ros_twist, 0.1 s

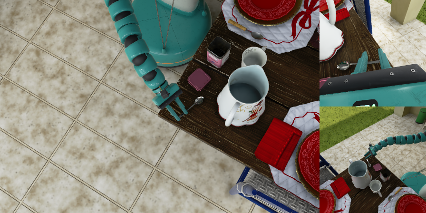R 629 489 42, 28 80 -53, 95 -31 3, 30. Camera 933 729 1488, -19 -22 -96, -51 85 -9

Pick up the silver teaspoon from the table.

twist: {linear: {x: 0.000, y: 0.000, z: 0.000}, angular: {x: 0.00, y: 0.00, z: 0.00}}
gripper: {position: 0.030}
